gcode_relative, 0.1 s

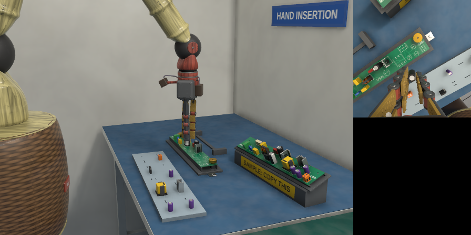R 564 147 112, -1 -1 -100, -31 -95 2, 16. Base. Camera 450 -993 466, 7 97 -25, 100 -7 -2

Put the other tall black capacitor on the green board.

G91 G1 X2.5 Y19.6 Z-0.8 A0.1 B0.1 C9.7 S9.4
